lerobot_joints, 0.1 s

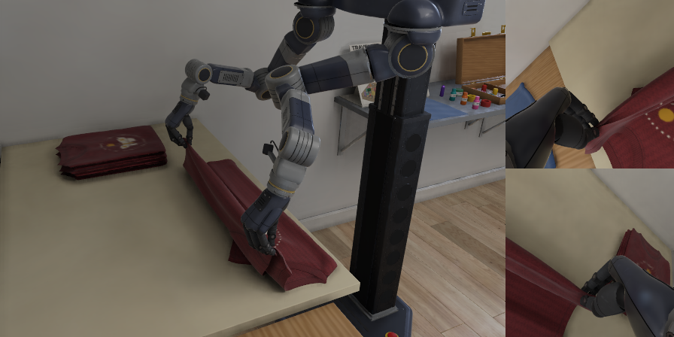R joints 62 42 -70 93 35 -83 14, 494 -297 914, -23 0 -97, 97 -1 -23, 0, tips 15 36 125, 21 50 126, 4 50 126, -13 48 122, -27 49 109. L joints -31 70 99 91 -47 -73 -68, 498 304 912, -23 -1 -97, -97 0 23, 0, tips 15 -35 125, 21 -50 125, 2 -49 126, -12 -47 122, -28 -49 109. Torso joints 654. Base. Camera 867 1030 1505, -38 -81 -45, -91 42 0
{"right_j1.pos": 62.2, "right_j2.pos": 42.4, "right_j3.pos": -69.7, "right_j4.pos": 92.7, "right_j5.pos": 35.0, "right_j6.pos": -82.6, "right_j7.pos": 14.1, "right_grip.pos": 0, "right_thumb_x.pos": 14.8, "right_thumb_y.pos": 35.6, "right_thumb_z.pos": 125.0, "right_index_x.pos": 21.5, "right_index_y.pos": 50.3, "right_index_z.pos": 125.7, "right_middle_x.pos": 4.3, "right_middle_y.pos": 50.4, "right_middle_z.pos": 125.9, "right_ring_x.pos": -12.6, "right_ring_y.pos": 47.6, "right_ring_z.pos": 122.0, "right_little_x.pos": -27.2, "right_little_y.pos": 48.9, "right_little_z.pos": 109.5, "left_j1.pos": -31.0, "left_j2.pos": 70.0, "left_j3.pos": 98.5, "left_j4.pos": 90.9, "left_j5.pos": -47.4, "left_j6.pos": -72.5, "left_j7.pos": -67.7, "left_grip.pos": 0, "left_thumb_x.pos": 14.5, "left_thumb_y.pos": -34.9, "left_thumb_z.pos": 125.1, "left_index_x.pos": 21.4, "left_index_y.pos": -49.7, "left_index_z.pos": 125.5, "left_middle_x.pos": 1.8, "left_middle_y.pos": -48.7, "left_middle_z.pos": 126.0, "left_ring_x.pos": -12.3, "left_ring_y.pos": -47.2, "left_ring_z.pos": 122.1, "left_little_x.pos": -27.9, "left_little_y.pos": -49.2, "left_little_z.pos": 109.3, "t1.pos": 653.7, "forward.pos": 0.0, "left.pos": 0.0, "turn_left.pos": 0.0}

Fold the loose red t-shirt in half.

{"right_j1.pos": 59.5, "right_j2.pos": 42.7, "right_j3.pos": -69.0, "right_j4.pos": 87.8, "right_j5.pos": 34.7, "right_j6.pos": -79.3, "right_j7.pos": 13.6, "right_grip.pos": 0, "right_thumb_x.pos": 18.9, "right_thumb_y.pos": 69.0, "right_thumb_z.pos": 109.1, "right_index_x.pos": 18.9, "right_index_y.pos": 31.1, "right_index_z.pos": 116.8, "right_middle_x.pos": 5.0, "right_middle_y.pos": 40.9, "right_middle_z.pos": 121.1, "right_ring_x.pos": -12.5, "right_ring_y.pos": 47.2, "right_ring_z.pos": 121.9, "right_little_x.pos": -27.1, "right_little_y.pos": 48.8, "right_little_z.pos": 109.5, "left_j1.pos": -29.6, "left_j2.pos": 68.6, "left_j3.pos": 98.5, "left_j4.pos": 86.1, "left_j5.pos": -47.0, "left_j6.pos": -69.8, "left_j7.pos": -65.6, "left_grip.pos": 0, "left_thumb_x.pos": 19.3, "left_thumb_y.pos": -69.7, "left_thumb_z.pos": 109.2, "left_index_x.pos": 18.4, "left_index_y.pos": -29.9, "left_index_z.pos": 116.2, "left_middle_x.pos": 4.6, "left_middle_y.pos": -39.0, "left_middle_z.pos": 120.8, "left_ring_x.pos": -12.3, "left_ring_y.pos": -47.1, "left_ring_z.pos": 122.0, "left_little_x.pos": -27.7, "left_little_y.pos": -49.8, "left_little_z.pos": 109.3, "t1.pos": 653.8, "forward.pos": -0.2, "left.pos": 0.2, "turn_left.pos": 0.0}
